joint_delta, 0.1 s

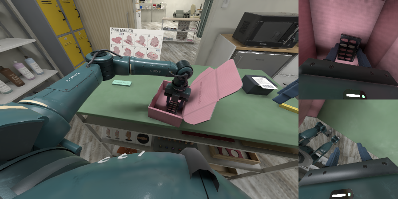R joints 110 56 -89 96 -69 101 -11, 449 -264 1081, -1 16 -99, 82 -56 -10, 55. L joints 88 17 -95 86 -92 85 65, 480 33 879, 0 0 -100, -5 -100 0, 54. Torso joints 355. Base. Head 21 46. Camera 105 29 1284, 65 25 -71, 36 -93 0

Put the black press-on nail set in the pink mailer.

L500500500500500500500510 B500500500
